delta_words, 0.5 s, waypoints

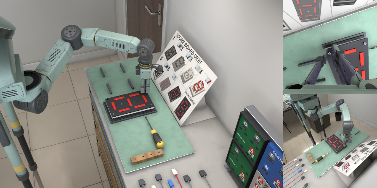R 21 1045 1195, 0 100 0, 4 0 -100, 15. Base. Camera 1115, 0 67 74, 100 0 0

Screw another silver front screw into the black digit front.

R left 4 away 6 ccw 68 close 1 B500500500
